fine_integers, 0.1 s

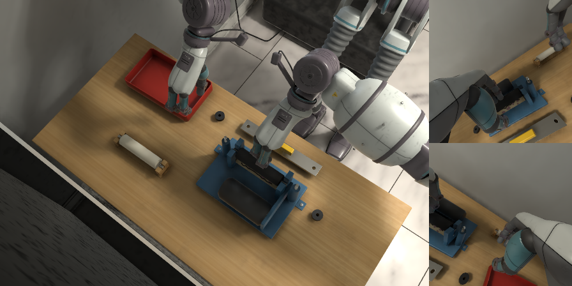R 595 -235 170, 1 0 -100, 100 -1 1, 41, tips 22 27 154, 30 89 155, 6 89 155. L 578 -2 144, 0 -1 -100, -100 2 0, 42, tips 21 -27 153, 29 -90 154, 6 -89 155. Base. Camera 948 181 1142, -27 -28 -92, -60 80 -7
59525,-23534,17019,22288,22067,109,4088,2155,2733,15357,2975,8853,15495,577,8869,15462,57845,-199,14370,21995,-22341,20,4238,2115,-2652,15289,2930,-8951,15449,584,-8910,15459,0,0,0

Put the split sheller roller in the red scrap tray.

59560,-23502,16997,22289,22069,110,4067,2143,2712,15369,2980,8813,15449,571,8926,15469,61620,-236,13170,22000,-22343,89,4240,2132,-2623,15292,2926,-8977,15453,589,-8856,15453,4,5,1
